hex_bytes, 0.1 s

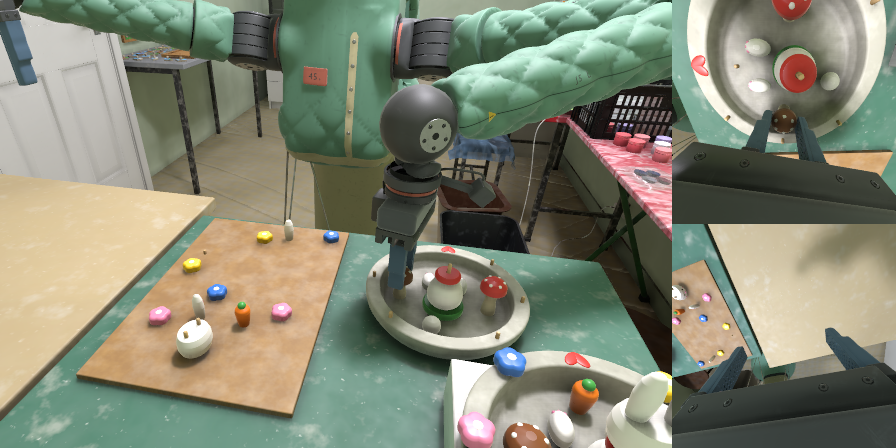R -449 110 562, 0 100 0, -97 0 25, 110. L 95 353 466, 0 100 0, -43 0 -90, 33. Camera 406, 0 51 86, 100 -1 0

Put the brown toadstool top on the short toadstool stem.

8008008008008008000008007FE81D800800800C23
